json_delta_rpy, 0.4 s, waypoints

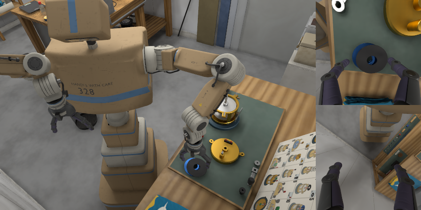R 265 -101 286, 0 0 -100, 0 100 0, 126, tips 0 -74 146, 0 74 147. L 317 384 52, 2 5 -100, 41 91 5, 95, tips 0 56 146, 0 -55 147. Base. Camera 824 284 999, -68 -5 -74, 2 100 -8

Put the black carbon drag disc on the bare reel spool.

{"right": {"position": {"x": 0.0, "y": -0.1, "z": -0.2}}, "left": {"position": {"x": -1.2, "y": -1.0, "z": -8.6}, "rotation": {"roll": -3.4, "pitch": 1.5, "yaw": -0.1}, "grip": 0.84, "thumb": {"thumb_x": 0.0, "thumb_y": 5.0, "thumb_z": 0.0}, "index": {"index_x": 0.0, "index_y": -6.0, "index_z": 0.0}}}
